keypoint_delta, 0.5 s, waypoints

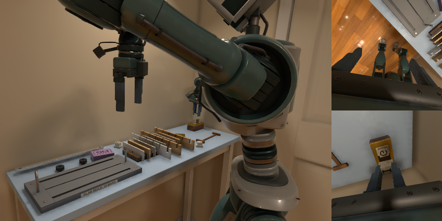R 209 309 1361, -1 98 19, -72 -14 67, 23. L -94 114 602, 0 100 1, 25 0 97, 110. Base. Camera 414, 1 21 98, 100 -4 0

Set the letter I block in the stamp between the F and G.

R500508501484497517517504486 L499500501501501499501500499 B500500500
